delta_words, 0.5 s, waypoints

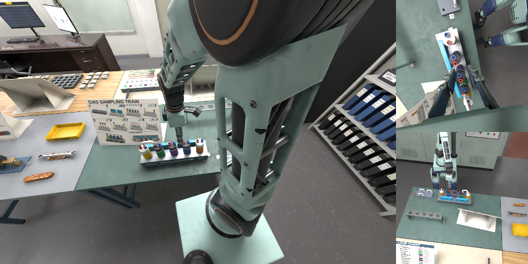R -84 502 365, 0 100 0, 14 0 -99, 36. Base. Head -16 52. Camera 753, 0 79 62, 100 0 0

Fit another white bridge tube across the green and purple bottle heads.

R right 181 down 59 away 1 tipaway 0 B500500500 E500500
